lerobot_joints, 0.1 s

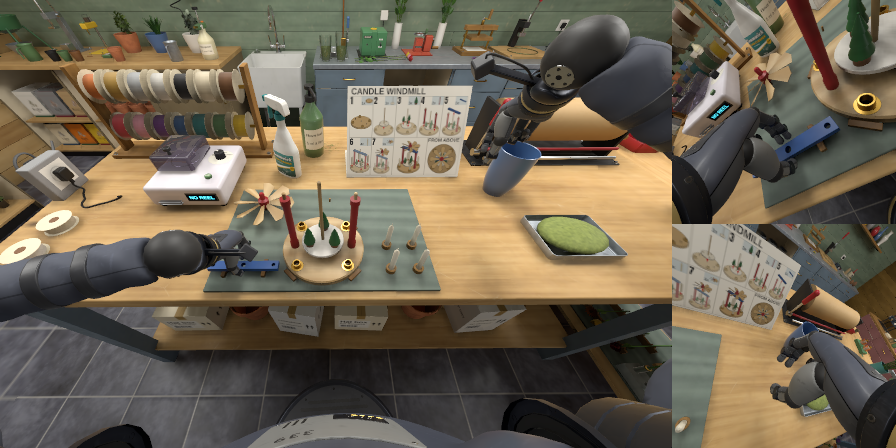R joints 105 64 -84 107 67 -94 68, 549 -359 260, 0 0 -100, 87 -50 0, 35, tips 15 22 124, 24 72 125, 6 72 125, -10 41 66, -21 39 59. L joints 73 66 -89 137 39 -74 76, 435 214 41, -1 0 -100, -100 3 1, 31, tips 15 -23 125, 24 -70 126, 6 -70 126, -10 -40 66, -21 -39 59. Torso joints 715. Base. Head -3 49. Camera 128 -4 523, 66 -3 -75, -5 -100 0
{"right_j1.pos": 105.0, "right_j2.pos": 64.1, "right_j3.pos": -83.5, "right_j4.pos": 106.5, "right_j5.pos": 66.7, "right_j6.pos": -94.4, "right_j7.pos": 67.6, "right_grip.pos": 36, "right_thumb_x.pos": 15.1, "right_thumb_y.pos": 22.1, "right_thumb_z.pos": 124.1, "right_index_x.pos": 24.2, "right_index_y.pos": 72.3, "right_index_z.pos": 125.3, "right_middle_x.pos": 5.8, "right_middle_y.pos": 71.9, "right_middle_z.pos": 125.3, "right_ring_x.pos": -9.6, "right_ring_y.pos": 40.7, "right_ring_z.pos": 65.9, "right_little_x.pos": -21.1, "right_little_y.pos": 39.2, "right_little_z.pos": 59.3, "left_j1.pos": 72.6, "left_j2.pos": 66.1, "left_j3.pos": -89.0, "left_j4.pos": 136.7, "left_j5.pos": 38.8, "left_j6.pos": -73.7, "left_j7.pos": 76.1, "left_grip.pos": 33, "left_thumb_x.pos": 14.8, "left_thumb_y.pos": -23.5, "left_thumb_z.pos": 124.7, "left_index_x.pos": 23.7, "left_index_y.pos": -70.0, "left_index_z.pos": 125.6, "left_middle_x.pos": 6.4, "left_middle_y.pos": -69.6, "left_middle_z.pos": 125.9, "left_ring_x.pos": -10.1, "left_ring_y.pos": -40.1, "left_ring_z.pos": 65.9, "left_little_x.pos": -21.1, "left_little_y.pos": -39.1, "left_little_z.pos": 59.5, "t1.pos": 714.5, "forward.pos": 0.0, "left.pos": 0.0, "turn_left.pos": 0.0, "pan.pos": -2.8, "tilt.pos": 48.6}

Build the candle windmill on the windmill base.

{"right_j1.pos": 105.0, "right_j2.pos": 64.1, "right_j3.pos": -83.5, "right_j4.pos": 106.5, "right_j5.pos": 66.7, "right_j6.pos": -94.4, "right_j7.pos": 67.6, "right_grip.pos": 37, "right_thumb_x.pos": 15.0, "right_thumb_y.pos": 22.2, "right_thumb_z.pos": 124.1, "right_index_x.pos": 24.2, "right_index_y.pos": 72.4, "right_index_z.pos": 125.3, "right_middle_x.pos": 5.7, "right_middle_y.pos": 71.9, "right_middle_z.pos": 125.3, "right_ring_x.pos": -9.6, "right_ring_y.pos": 40.7, "right_ring_z.pos": 65.9, "right_little_x.pos": -20.9, "right_little_y.pos": 39.1, "right_little_z.pos": 59.4, "left_j1.pos": 71.4, "left_j2.pos": 65.9, "left_j3.pos": -89.5, "left_j4.pos": 136.3, "left_j5.pos": 37.1, "left_j6.pos": -73.1, "left_j7.pos": 76.5, "left_grip.pos": 22, "left_thumb_x.pos": 14.8, "left_thumb_y.pos": -28.5, "left_thumb_z.pos": 124.7, "left_index_x.pos": 23.7, "left_index_y.pos": -64.0, "left_index_z.pos": 125.6, "left_middle_x.pos": 6.4, "left_middle_y.pos": -63.6, "left_middle_z.pos": 125.9, "left_ring_x.pos": -10.1, "left_ring_y.pos": -40.1, "left_ring_z.pos": 65.9, "left_little_x.pos": -21.5, "left_little_y.pos": -39.1, "left_little_z.pos": 58.9, "t1.pos": 714.6, "forward.pos": 0.0, "left.pos": 0.0, "turn_left.pos": 0.0, "pan.pos": -3.0, "tilt.pos": 48.6}
